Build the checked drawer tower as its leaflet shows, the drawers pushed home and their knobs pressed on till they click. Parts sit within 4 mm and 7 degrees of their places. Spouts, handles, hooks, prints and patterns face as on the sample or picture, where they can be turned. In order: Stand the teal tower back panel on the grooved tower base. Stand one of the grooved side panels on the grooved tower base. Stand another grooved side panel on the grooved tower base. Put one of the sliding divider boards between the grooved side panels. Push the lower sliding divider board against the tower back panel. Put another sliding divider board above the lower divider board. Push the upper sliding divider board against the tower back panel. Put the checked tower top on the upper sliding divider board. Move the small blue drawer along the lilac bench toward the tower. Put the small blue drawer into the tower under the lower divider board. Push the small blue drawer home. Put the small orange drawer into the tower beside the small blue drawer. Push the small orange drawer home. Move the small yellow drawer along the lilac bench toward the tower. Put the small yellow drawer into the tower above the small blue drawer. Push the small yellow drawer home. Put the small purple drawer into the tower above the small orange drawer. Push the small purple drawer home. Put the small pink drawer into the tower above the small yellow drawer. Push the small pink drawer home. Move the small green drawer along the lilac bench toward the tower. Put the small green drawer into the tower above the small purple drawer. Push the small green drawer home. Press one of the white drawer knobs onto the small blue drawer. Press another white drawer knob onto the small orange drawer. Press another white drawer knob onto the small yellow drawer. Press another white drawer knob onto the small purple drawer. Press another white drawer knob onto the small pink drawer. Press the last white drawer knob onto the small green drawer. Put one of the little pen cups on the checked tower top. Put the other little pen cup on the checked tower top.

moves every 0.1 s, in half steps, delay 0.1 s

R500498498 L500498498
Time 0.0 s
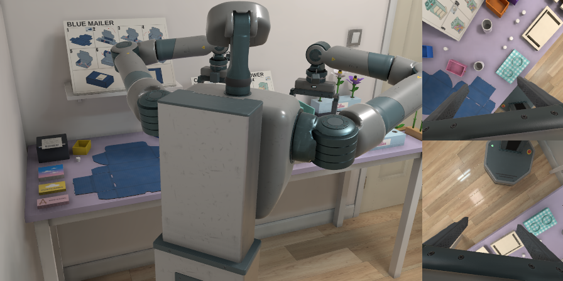C522 R588630594500600500409500541128e656572544 L508631640500600500591500458128e424575629

R500494498 L500494498
R500482498e498488502 L500482498e504486501
R500466498e500472500 L502466498e504470501
R499448496e498458500 L501448496e504456501
R499448496e500456500 L501446496e505456503
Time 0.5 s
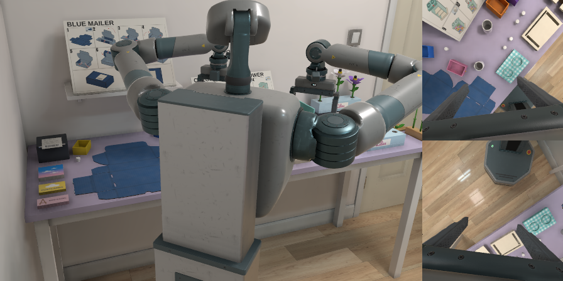C522 R588626594500600500409500541128e656567544 L508627640500600500591500458128e424570629

R501448496e500454502 L499446496e505454503
R502448498e500452502 L500446498e505452503
R502446498e500450502 L500444498e504448501
R500446498e498450502 L500446498e504450501
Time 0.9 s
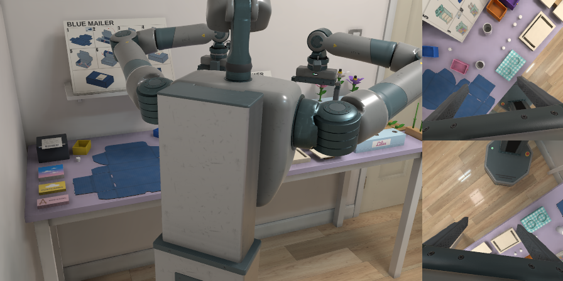C522 R588618594500600500409500541128e656561544 L508619640500600500591500458128e425564629

R500450498e498454502 L499450496e504452501
R500452498e498456502 L502452498e504454501
R500456498e500460502 L502456498e505458503
R500456498e500458502 L502454498e505456503
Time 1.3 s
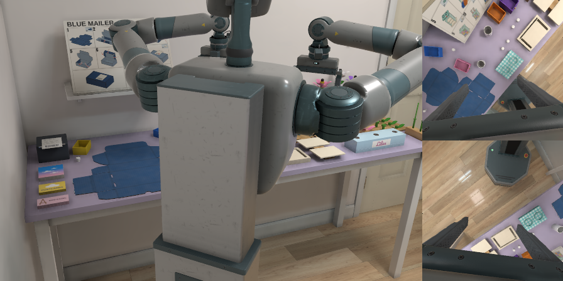C522 R588608594500600500409500541128e656550544 L508609640500600500591500458128e425553629

R499460496e500460502 L499460496e503458503
R499472496e500470502 L499470496e502468502
hold
R502496498
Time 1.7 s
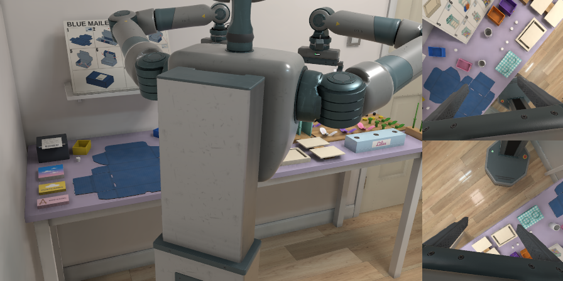C522 R588602594500600500409500541128e656545544 L508603640500600500591500458128e424547629

hold
hold
hold
hold
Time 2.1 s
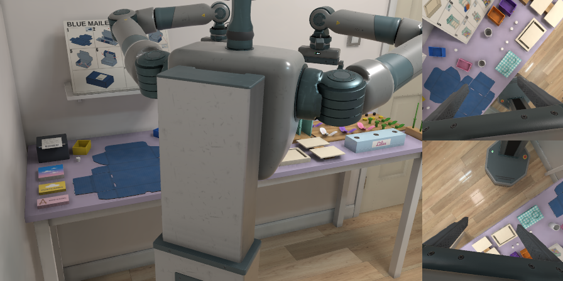C522 R588602594500600500409500541128e656544544 L508603640500600500591500458128e424547629

B501498502
B503493507
B506484515
B510476523
B514467531
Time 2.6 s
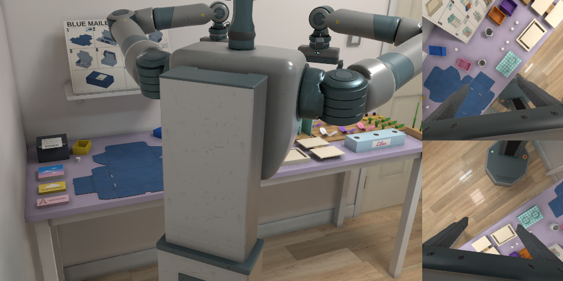C522 R589602596501600500408501539128e660544549 L507603640500600500592500461128e425547625

B517460538
B520454545
L502498498 B523449551
B525444555
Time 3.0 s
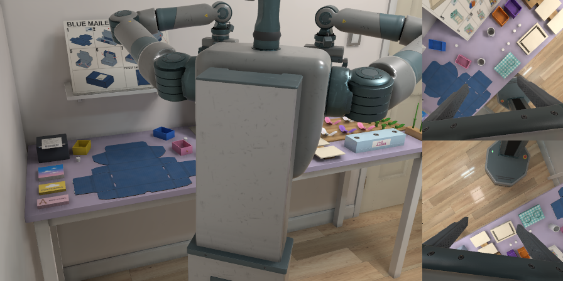C522 R596602605500600500404500528128e671544568 L510603638500600500596500472128e429547614

R500498498 B527439559
B529436562
B530434565
B530434566
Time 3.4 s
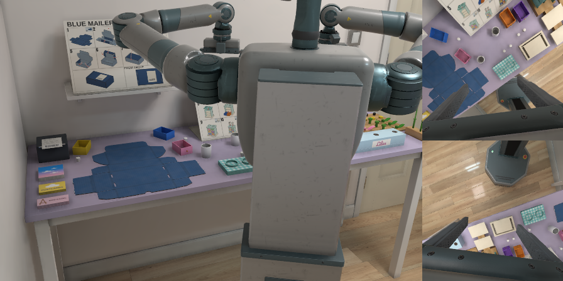C522 R601602617500600500401500513128e681544589 L511603637500600500599500487128e435547602

B530434565
B530436564
B529438562
B527441558
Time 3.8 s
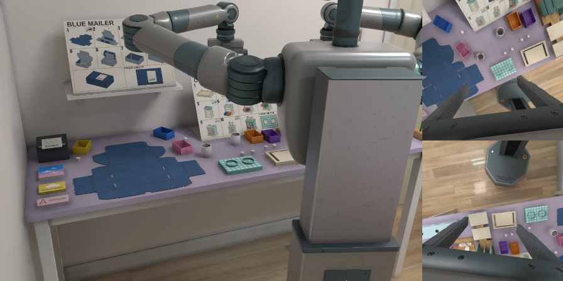C522 R606602633500600500400500494128e689544620 L514603636500600500600500506128e445547587

B524445554
B522450549
B519456543
B516463536
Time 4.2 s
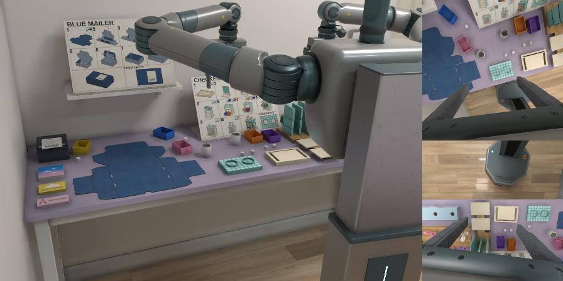C522 R608602649500600500403500476128e692544653 L516603635500600500597500523128e458547574

B512470529
B509478521
B505487513
hold
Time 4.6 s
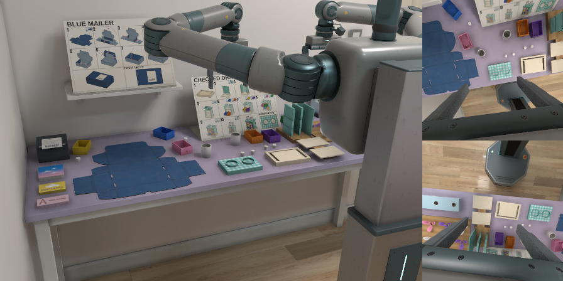C522 R608602655500600500405500469128e691544663 L518603635500600500595500530128e463547570

hold
hold
hold
hold
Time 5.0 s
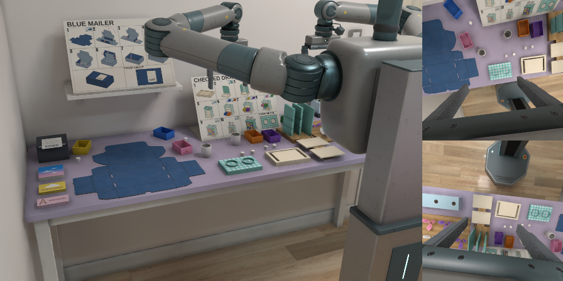C522 R607602655500600500405500469128e691544665 L517603635500600500595500531128e463547570

hold
hold
hold
hold
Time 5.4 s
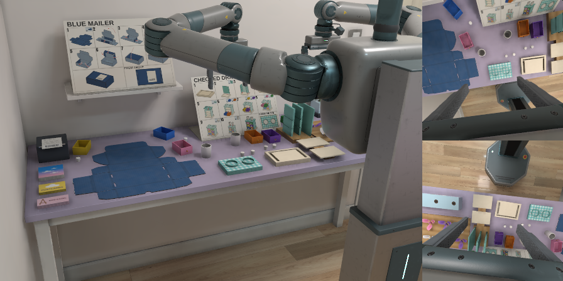C522 R607602656500600500405500469128e691544665 L517603635500600500595500531128e463547570

R502506510500500500460
R504514526500500500460
R506532552500500502460
R505544577500498502460
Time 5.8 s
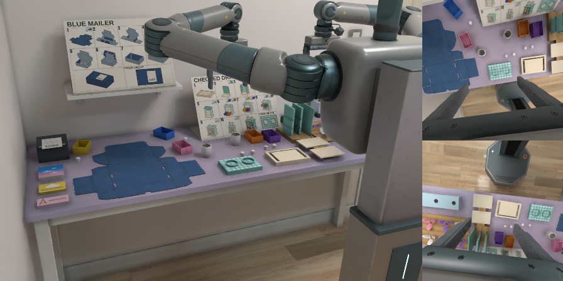C522 R607603658500600500405500469088e692546665 L517603635500600500595500531128e463547570

R510558598498498502460
R513564612500498502473
R518566617501498504500
R518566617e501542504
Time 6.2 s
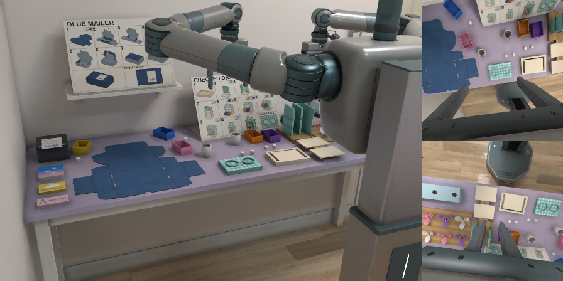C522 R608612673499600498405499468030e693553666 L517603635500600500595500531128e463547570

R518566617e497536503
R519566619502498502500
R516568617
R514570616503498503500
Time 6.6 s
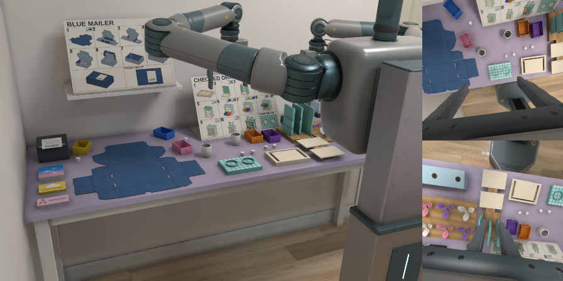C522 R612625696498600498406497467030e692561667 L517603635500600500595500531128e463547570

R511572602
R509570586
R504560554502500502500
R504546528
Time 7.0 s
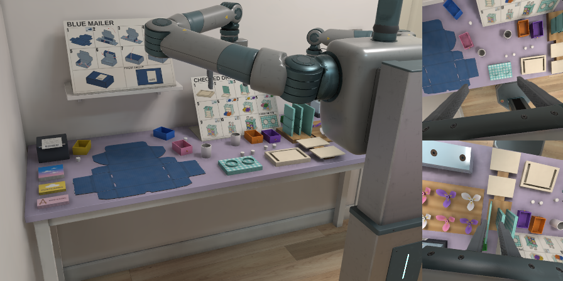C522 R613637712497600498406496466030e688567667 L517603635500600500595500531128e463547570

R501526506
R502510500
hold
hold
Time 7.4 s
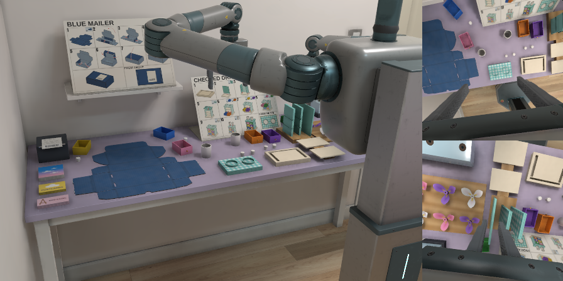C522 R614643716496600499406496466030e686570667 L517603635500600500595500531128e463547570

hold
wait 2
R501496496
hold
hold
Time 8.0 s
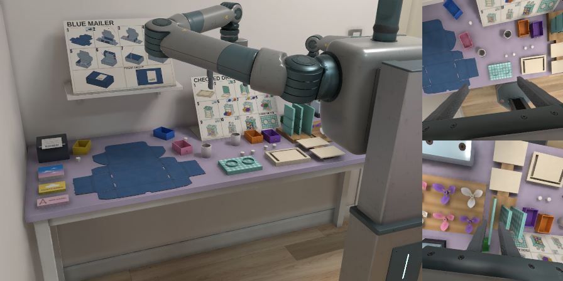C522 R614643716496600499406496466030e686570667 L517603635500600500595500531128e463547570

R502496498
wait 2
R502508500500498500500
R500520500
R500540500
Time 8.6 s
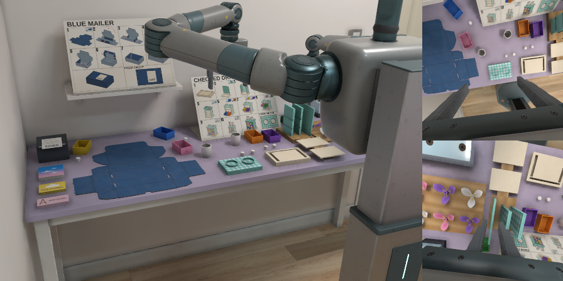C522 R614643716496600499406496466030e686570667 L517603635500600500595500531128e463547570

R500550498
R502554498
R502546498
R503532497
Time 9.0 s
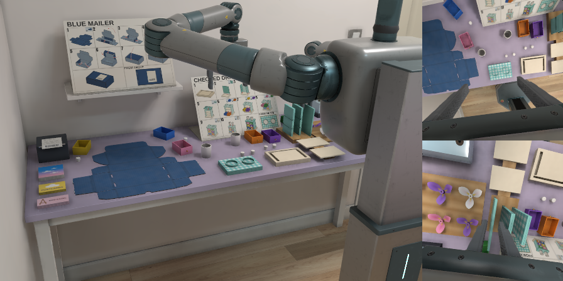C522 R613651716496600499406496465030e685575667 L517603635500600500595500531128e463547570

R503518497
R502506500
R502502498
hold
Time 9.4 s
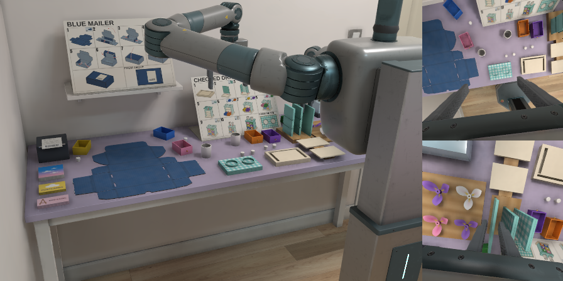C522 R614656716496600499406496465030e685577667 L517603635500600500595500531128e463547570

R502498498500500500470
hold
hold
hold
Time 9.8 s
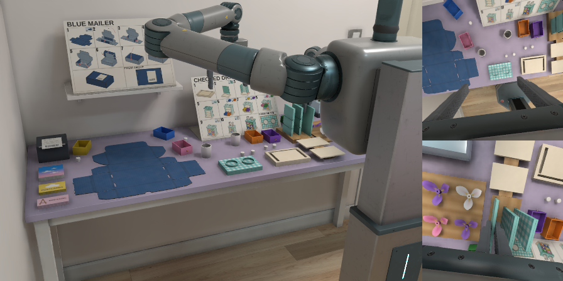C522 R614656716496600499406496465005e685577667 L517603635500600500595500531128e463547570

R502498498
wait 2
R502486498
R502470498
R502446498500502500500
R502430491500506500500
